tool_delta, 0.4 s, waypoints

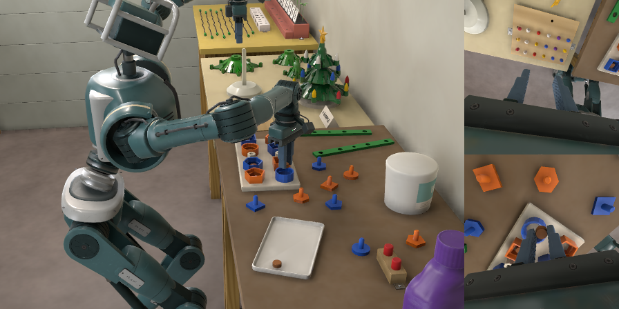R 139 777 1507, 0 100 -1, -62 -1 -78, 20. L 14 579 2084, -1 100 0, 9 0 -100, 40. Base. Camera 862, -1 45 89, 100 1 0

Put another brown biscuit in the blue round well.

R485480528501500493499 L500500500 B500500500
